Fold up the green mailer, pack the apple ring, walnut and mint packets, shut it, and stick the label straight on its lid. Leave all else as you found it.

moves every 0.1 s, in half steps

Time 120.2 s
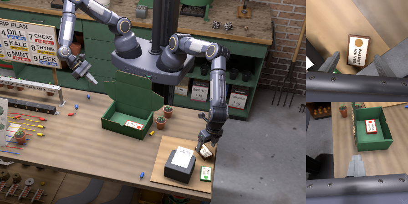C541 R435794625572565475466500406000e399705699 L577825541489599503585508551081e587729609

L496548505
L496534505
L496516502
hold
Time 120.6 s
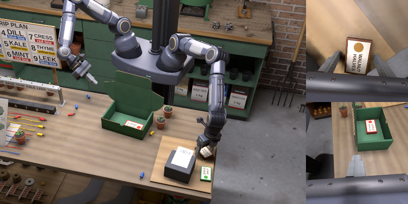C541 R435794625572565475466500406000e399705699 L577831541489599503585508552081e587733608

hold
L501498502500502500460
L501498502500502500460
L499498503500500500460
hold
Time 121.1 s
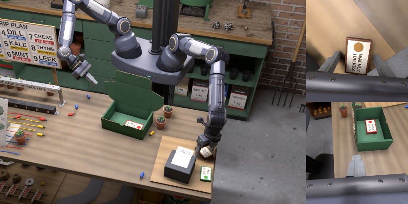C541 R435794625572565475466500406000e399705699 L577831541489599503586508551079e587733607

L499498503498500501460
L501498502498500501460
L501498502500500500490
L498498501500500500490
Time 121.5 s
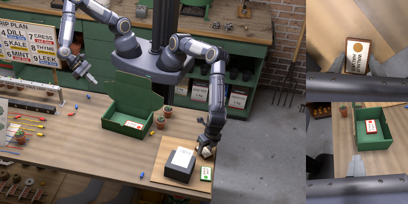C541 R435794625572565475466500406000e399705699 L577831541489599502585509551054e587733608

L498498501500500500490
L499498503500500500490
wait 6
L499498503
hold
hold
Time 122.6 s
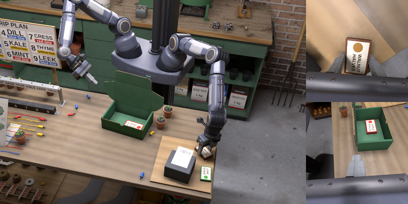C541 R435794625572565475466500406000e399705699 L576831541489599503586508551054e587733607

L499470503
L499440503500498500500
L490408507501488497500
L476398515503476496500e488436524
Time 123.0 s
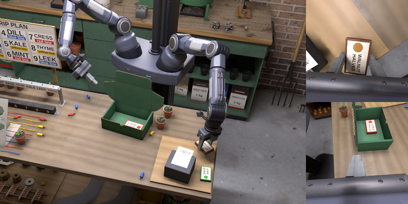C541 R435794625572565475466500406000e399705699 L575819542490599502583507556054e587726610

L453400522504468495500
L433418531507466496500
L412450539507466496500
L400476545507468496500
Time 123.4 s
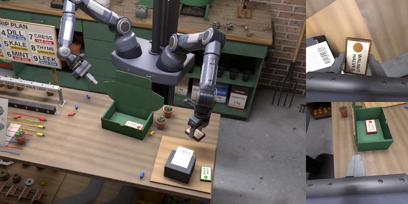C541 R435794625572565475466500406000e399705699 L560805548492600504567502574054e581713615

L394492548504468495500
L394494548504468495500
L394496548504468495500
L393496546505470497500
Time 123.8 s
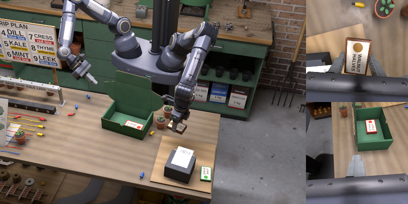C541 R435794625572565475466500406000e399705699 L539804558494600506549498587054e571706616

L394496548505470497500
L393496551505472497500
L396498552504482498500
L396500552
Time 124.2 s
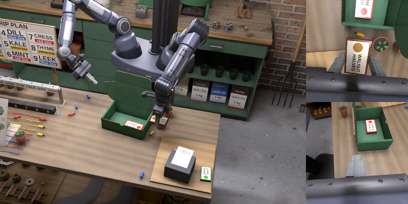C541 R434794625572565475466500406000e399705699 L517804568495600508534494594054e561703616

L397502554
L399504553
L399510553
L404522550
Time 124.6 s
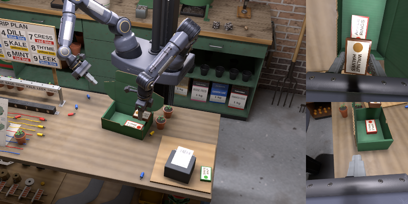C541 R434794625572565475466500406000e399705699 L496806578495600508534494594054e550702616

L428546540
L454570528
L476582515
L489580508
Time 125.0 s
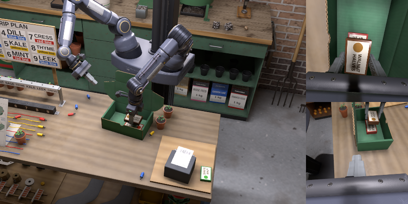C541 R434794625572565475466500406000e399705699 L487820583495600508534494594054e540708611

L496566505
L499548503498500501517
L503524501
L503508501500500500500
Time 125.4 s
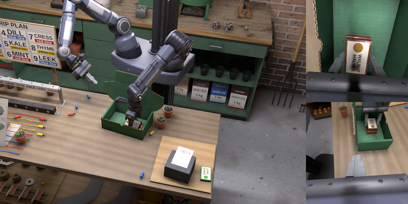C541 R434794625572565475466500406000e399705699 L486828583495600507534495594053e537714608

hold
hold
hold
hold
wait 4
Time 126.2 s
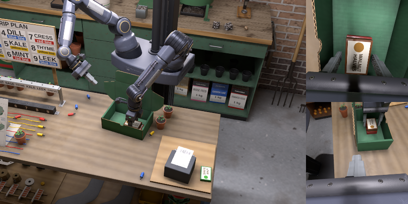C541 R434794625572565475466500406000e399705699 L486829583495600508534494594071e537714608

L503498501
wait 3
L505460497
L510420493
L519394485
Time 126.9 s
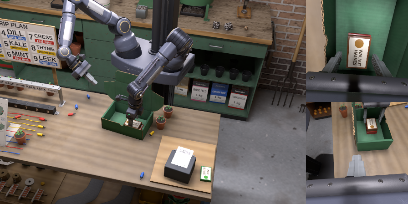C541 R434794625572565475466500406000e399705699 L487821582495600508534494594071e539710610

L535400480500500500497
L559422467
L584452458
L602478454
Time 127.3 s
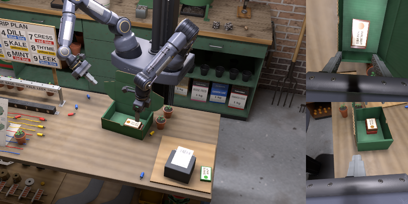C541 R434794625572565475466500406000e399705699 L498805576495600508534494594070e550703615

L607490451
L604496453
L602496449500498500500
L581498456499486503500
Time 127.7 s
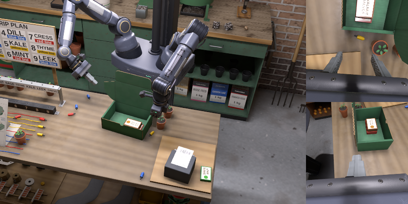C541 R434794625572565475466500406000e399705699 L519804566494600508534494594068e561703616

L566498461497472506500
L550498465495462507500
L548498466495460507500
L543500466497460506500
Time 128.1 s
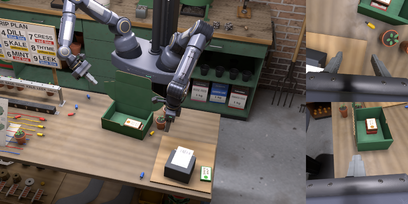C541 R435794625572565475466500406000e399705699 L531804558488599503511498599068e566704616

L545500465497462508500
L542500464496462509500
L547500464496460509500
L545498465496460509500
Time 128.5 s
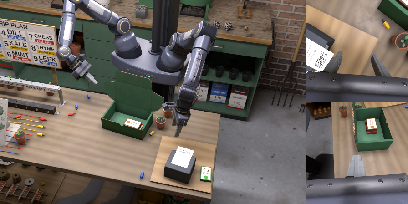C541 R435794625572565475466500406000e399705699 L540804550482598497483500599068e570706616

L545500465496460509500
L542500464495462507500
L542498464497462506500
L543498466497462508500
